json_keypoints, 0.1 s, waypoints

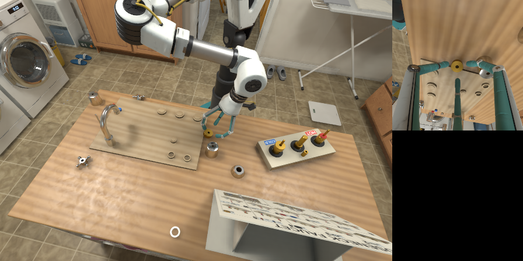R 357 -407 56, -20 -21 -96, 52 -85 7, 52, tips 0 -32 200, 28 16 200, -28 16 200. Base. Camera 699 -757 698, -47 36 -81, 56 83 5
{"arm": {"points": [380.9, -382.5, 170.6, 338.5, -376.5, 52.9, 376.0, -437.8, 58.3], "thumb": [0.0, -32.2, 199.8], "index": [28.4, 16.0, 199.9], "middle": [-28.1, 16.4, 199.8]}, "base": [0.0, 0.0, 0.000]}

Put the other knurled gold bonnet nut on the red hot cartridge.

{"arm": {"points": [380.3, -383.1, 167.4, 337.8, -377.6, 49.8, 375.3, -438.5, 55.2], "thumb": [0.0, -32.9, 199.8], "index": [28.1, 16.0, 199.9], "middle": [-28.5, 17.2, 199.9]}, "base": [0.0, -0.2, 0.001]}
